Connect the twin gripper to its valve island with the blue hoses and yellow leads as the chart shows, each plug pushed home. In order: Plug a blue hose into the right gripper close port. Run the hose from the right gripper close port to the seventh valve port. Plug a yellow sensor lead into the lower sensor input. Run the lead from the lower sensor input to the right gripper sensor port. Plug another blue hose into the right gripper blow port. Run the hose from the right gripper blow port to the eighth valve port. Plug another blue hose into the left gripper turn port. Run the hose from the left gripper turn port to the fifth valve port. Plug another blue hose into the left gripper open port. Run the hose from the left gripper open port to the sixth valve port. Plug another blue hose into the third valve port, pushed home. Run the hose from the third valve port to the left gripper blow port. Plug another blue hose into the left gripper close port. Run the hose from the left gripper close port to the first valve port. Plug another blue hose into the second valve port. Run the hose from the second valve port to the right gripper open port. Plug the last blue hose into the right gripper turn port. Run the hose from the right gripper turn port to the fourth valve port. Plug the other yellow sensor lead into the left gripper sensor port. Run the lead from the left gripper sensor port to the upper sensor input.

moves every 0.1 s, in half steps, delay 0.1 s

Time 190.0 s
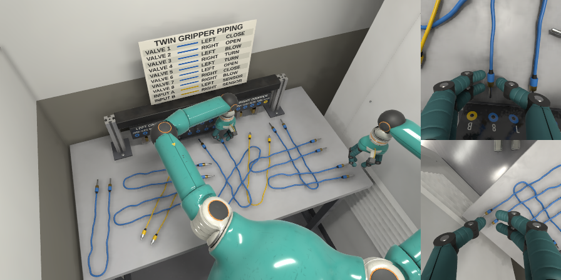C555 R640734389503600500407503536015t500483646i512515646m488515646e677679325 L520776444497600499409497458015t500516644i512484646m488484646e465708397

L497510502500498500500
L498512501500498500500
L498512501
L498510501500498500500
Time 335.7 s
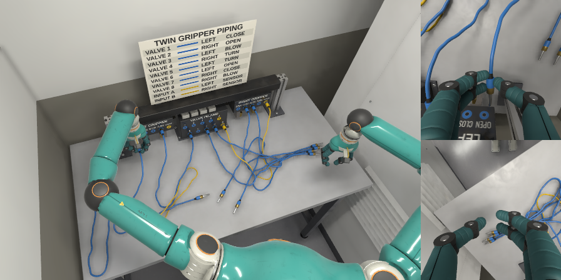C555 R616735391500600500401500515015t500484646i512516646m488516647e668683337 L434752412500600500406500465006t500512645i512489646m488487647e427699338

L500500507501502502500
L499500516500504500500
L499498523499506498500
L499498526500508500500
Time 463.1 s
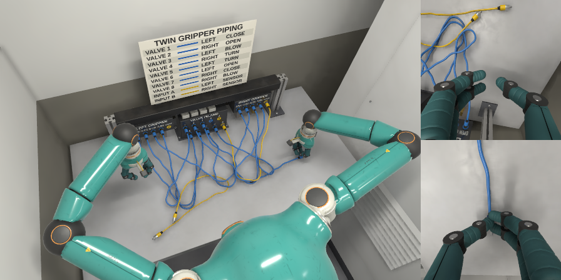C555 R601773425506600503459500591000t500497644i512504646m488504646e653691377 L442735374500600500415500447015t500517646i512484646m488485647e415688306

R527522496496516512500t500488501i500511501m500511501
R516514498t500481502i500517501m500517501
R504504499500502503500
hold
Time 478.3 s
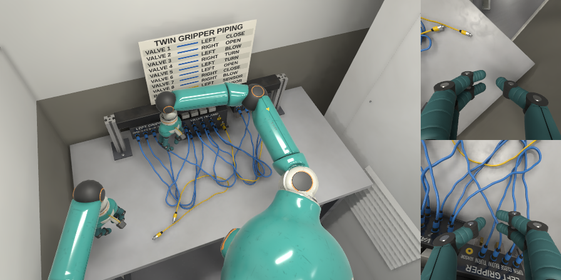C555 R467743412500600500428500430016t500483646i512516646m488516647e541691426 L427735328500600500444500417015t500517646i512484646m488485647e430688255

R504504426500452500500
R504504412500436500500
R504506409500428500500e474498487
R505506413499424498500e471496484
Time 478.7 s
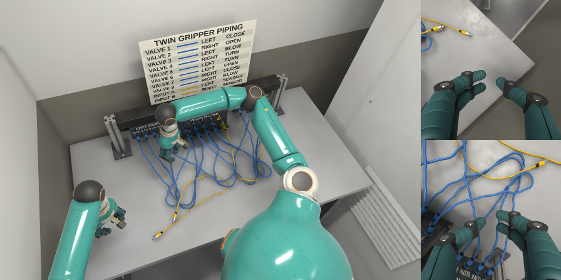C555 R468744398499600500455500411016t500483646i512516646m488516647e538692425 L427735328500600500444500417015t500517646i512484646m488485647e430688255

R505504420499422498500
R506506425497422500500
R505514430497424500500
R504522436500424500500
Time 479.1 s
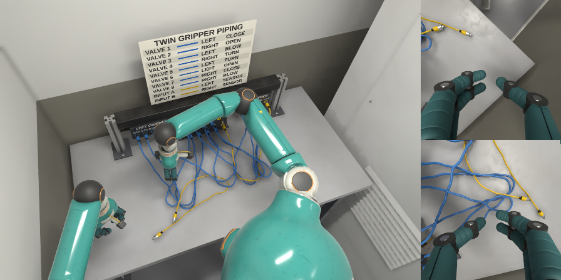C555 R469745380500600500512500401016t500483646i512516646m488516647e532692422 L427735328500600500444500417015t500517646i512484646m488485647e430688255

R502538447500422500500e470520485
R502556454499422498500e476526490
R503568459499422498500
R504574458498424501500t500496500i500504501m500504500
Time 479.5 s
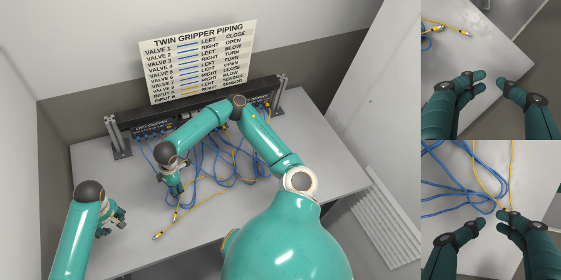C555 R470753368500600500564500423016t500483646i512516646m488516647e525697418 L427735328500600500444500417015t500517646i512484646m488485647e430688255

R503580456498428501500t500495500i500505501m500505500
R503578459500438500500
R502566469500456500500
R502548482498476501500i500501500
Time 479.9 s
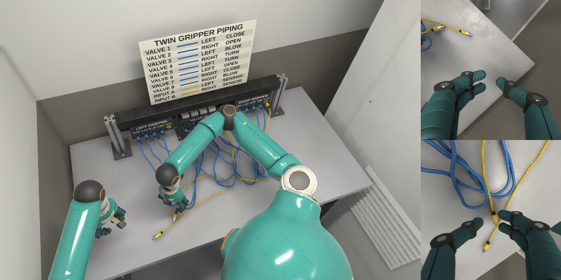C555 R470770358500600500594500467024t500479646i512520647m488520647e519707415 L427735328500600500444500417015t500517646i512484646m488485647e430688255

R500528493498490501500
hold
R500500500
hold
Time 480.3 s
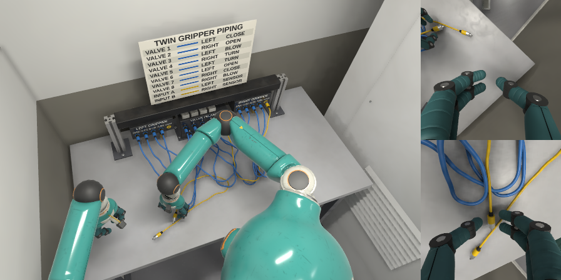C555 R471776356500600500598500478025t500478646i512521647m488521647e518712415 L427735328500600500444500417015t500517646i512484646m488485647e430688255

R500500500502500499500t500501500i500499500m500499500
R499502506509500499500t500505499i500496499m500496499
R501504512518500497500t500503500i500497500m500497500e484484484
R500504514521500495500t500506498i500495499m500495499e481482479
R499506513518498494500t500499500i500499500m500499500
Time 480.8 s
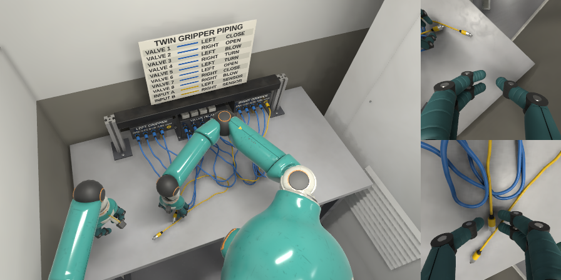C555 R471777358502600509598500478019t500482645i512518647m488518647e515709412 L427735328500600500444500417015t500517646i512484646m488485647e430688255

R500514507510498497500i500501500m500501500
R502522503504500499500t500498501
R501520502m500501500
R499514498
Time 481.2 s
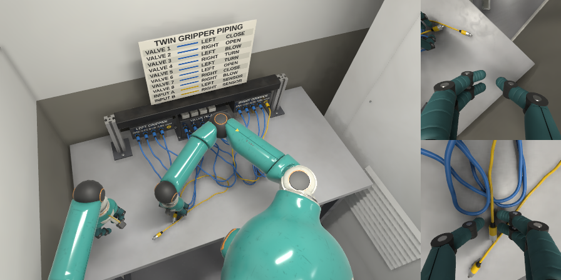C555 R471780359503599515598500478020t500481645i512518647m488518646e513711410 L427735328500600500444500417015t500517646i512484646m488485647e430688255

R497506490
R497502482
R497500478
R496500481
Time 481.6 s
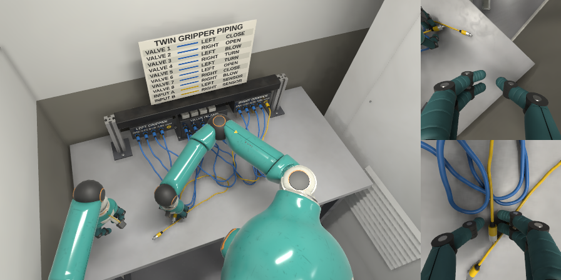C555 R471782357504599515598500478020t500481646i512518647m488518646e512711409 L427735328500600500444500417015t500517646i512484646m488485647e430688255

R496500488
R499500496
hold
hold
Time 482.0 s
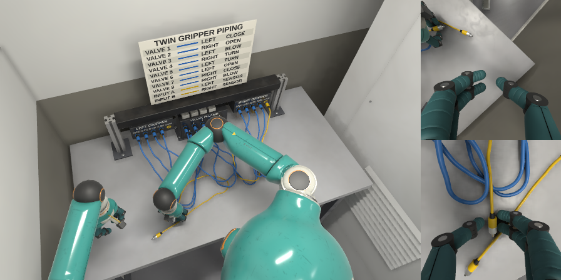C555 R470782355504599515598500478020t500481646i512518647m488518646e510712407 L427735328500600500444500417015t500517646i512484646m488485647e430688255

hold
R501504502
R502506503t500505500i500496500m500497500
Ri500495500m500496501
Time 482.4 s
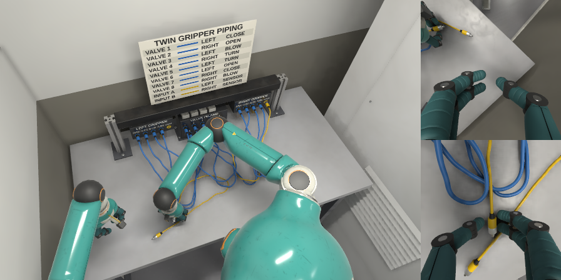C555 R470782355503599515598500478019t500481646i512518647m488518646e510712407 L427735328500600500444500417015t500517646i512484646m488485647e430688255

R501504504t500506500i500495500
Rt500505500i500495500m500496501
Rt500506500i500495500m500495500
Rt500502500i500499500m500499500
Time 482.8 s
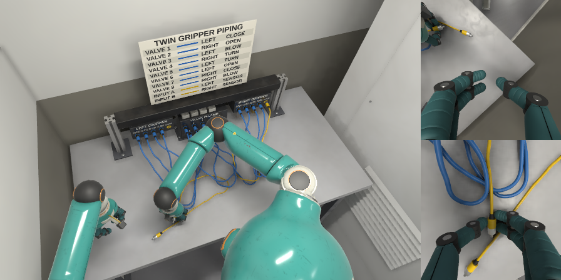C555 R470782355504599515598500479010t500487646i512513647m488515647e511712407 L427735328500600500444500417015t500517646i512484646m488485647e430688255

Rt500507497i500494498m500494498
Rt500513494i500490496m500490497
Rt500515493i500488495m500488496
Rm500488496
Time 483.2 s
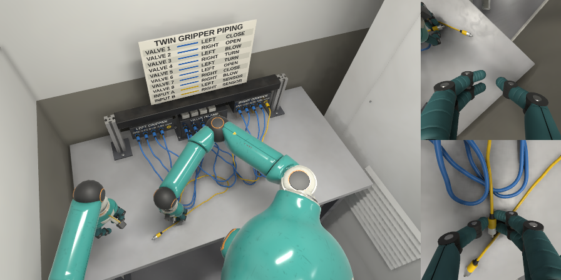C555 R470782355504599515598500479008t500489646i512512647m488515647e511712407 L427735328500600500444500417015t500517646i512484646m488485647e430688255

hold
hold
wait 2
R500502503t500516493i500487495m500487496
R500498503
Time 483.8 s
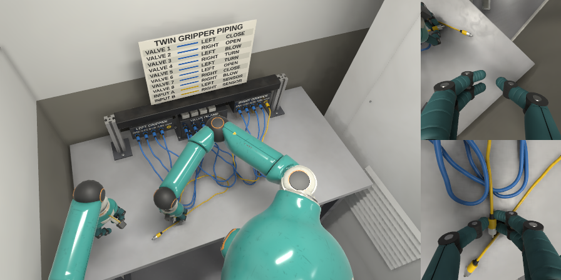C555 R470782355504599515598500479007t500489646i512512647m488514646e511712407 L427735328500600500444500417015t500517646i512484646m488485647e430688255

R498492501t500516492m500487495
R500484500
R501468504497504502500
R499452516488512504500
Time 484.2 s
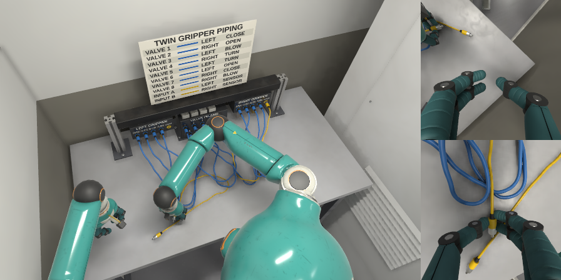C555 R470778355503599514597500477007t500490645i512512647m488514647e512710408 L427735328500600500444500417015t500517646i512484646m488485647e430688255

R496444540477532509500
R494446561469552512500e580484571
R495456570472562515500e587484568
R494466568477564516500
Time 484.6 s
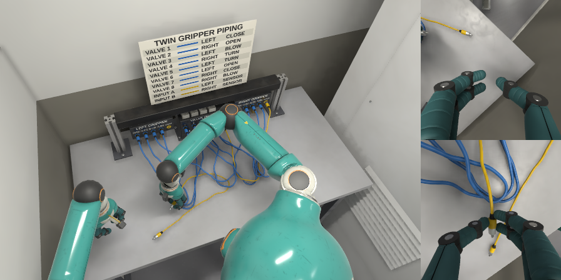C555 R469767367495600495584501446007t500490645i512512647m488514647e527706421 L427735328500600500444500417015t500517646i512484646m488485647e430688255

R495472562483566517500
R496474560487566516500
R496476557490564517500
R497478554491564519500
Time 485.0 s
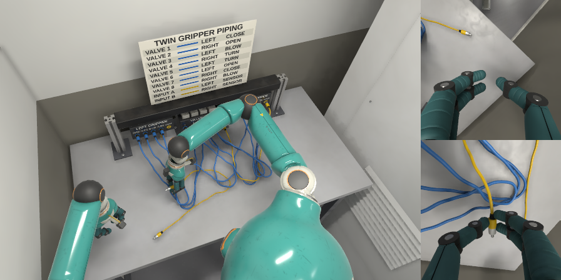C555 R468761378481598490554502416007t500490645i512512647m488514647e538705428 L427735328500600500444500417015t500517646i512484646m488485647e430688255

R495476552495566521500
R497478551497566520500
R496478550498564521500e539482509
R496478550501564522500
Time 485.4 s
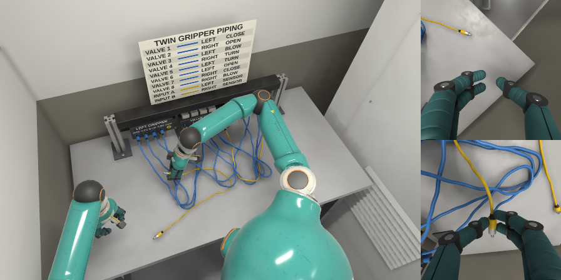C555 R467756390464593500508502400007t500490645i512512647m488514647e550703432 L427735328500600500444500417015t500517646i512484646m488485647e430688255

R494476551503564522500
R494476553505566521500
R494476553505564514500
R492474555505564507500
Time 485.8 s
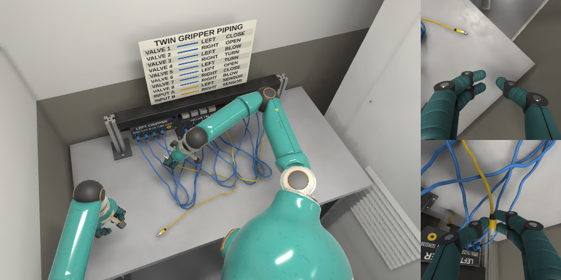C555 R465750403455586525455502411007t500490645i512512647m488514647e553701432 L427735328500600500444500417015t500517646i512484646m488485647e430688255

R490472561503564505500
R489474567502564503500
R489482574501560502500
R490492576498552501500
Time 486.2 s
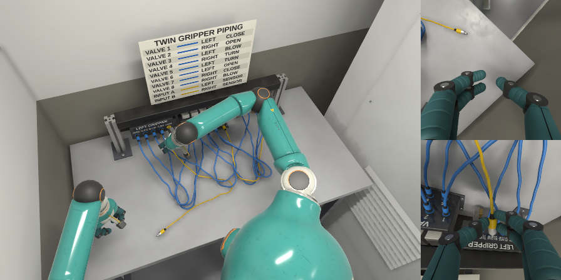C555 R463745416467585542422501437007t500490645i512512647m488514647e548699431 L427735328500600500444500417015t500517646i512484646m488485647e430688255

R492510562498532501500e490502497
R495526541499512498500e501506502
R498524521488506494500
R500516507472508488500
